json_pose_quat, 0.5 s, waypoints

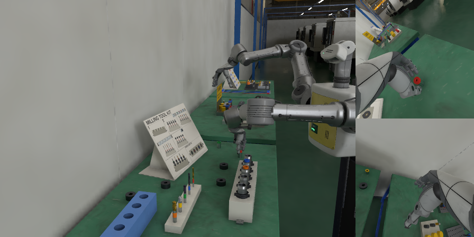R 432 -625 329, -1 0 -100, 66 -75 -1, 104, tips 9 -10 133, 25 112 135, 7 113 135, -11 113 131. L 422 -242 44, 0 0 -100, 51 86 0, 36, tips 14 -25 134, 26 -76 135, 7 -77 135, -11 -44 71. Base. Camera 884 1272 627, -9 -96 -25, -100 10 -2
{"right": {"position": [0.432, -0.625, 0.329], "rotation": [0.002, -0.935, -0.353, 0.002], "gripper": 0.104, "thumb": [0.009, -0.010, 0.133], "index": [0.025, 0.112, 0.135], "middle": [0.007, 0.113, 0.135], "ring": [-0.011, 0.113, 0.131]}, "left": {"position": [0.422, -0.242, 0.044], "rotation": [0.001, -0.266, -0.964, 0.002], "gripper": 0.036, "thumb": [0.014, -0.025, 0.134], "index": [0.026, -0.076, 0.135], "middle": [0.007, -0.077, 0.135], "ring": [-0.011, -0.044, 0.071]}, "base": [0.000, 0.000, 0.000]}

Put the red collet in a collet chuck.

{"left": {"position": [0.422, -0.243, 0.041], "rotation": [0.000, -0.266, -0.964, 0.002], "gripper": 0.026, "thumb": [0.015, -0.031, 0.134], "index": [0.026, -0.070, 0.135], "middle": [0.007, -0.070, 0.135], "ring": [-0.011, -0.044, 0.070]}}
